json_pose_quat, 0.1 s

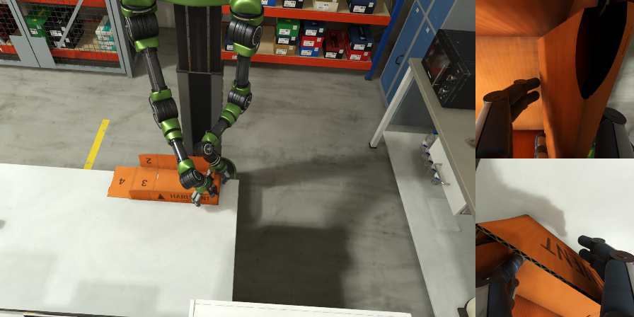R 521 75 850, 0 0 -100, 70 -71 0, 74, tips 0 -46 145, 12 44 147, -12 46 147. L 400 134 831, 5 1 -100, 10 100 1, 45, tips 0 32 146, 12 -31 147, -12 -31 147. Base. Camera 1489 194 2354, -63 2 -77, -4 100 5
{"right": {"position": [0.521, 0.075, 0.850], "rotation": [0.001, -0.926, -0.379, 0.001], "gripper": 0.074, "thumb": [0.000, -0.046, 0.145], "index": [0.012, 0.044, 0.147], "middle": [-0.012, 0.046, 0.147]}, "left": {"position": [0.400, 0.134, 0.831], "rotation": [0.026, 0.048, 0.998, 0.005], "gripper": 0.045, "thumb": [0.000, 0.032, 0.146], "index": [0.012, -0.031, 0.147], "middle": [-0.012, -0.031, 0.147]}, "base": [0.000, 0.000, 0.000]}

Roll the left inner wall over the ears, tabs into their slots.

{"right": {"position": [0.521, 0.073, 0.850], "rotation": [0.001, -0.926, -0.377, 0.001], "gripper": 0.075, "thumb": [0.000, -0.047, 0.146], "middle": [-0.012, 0.045, 0.147]}, "left": {"gripper": 0.046}}
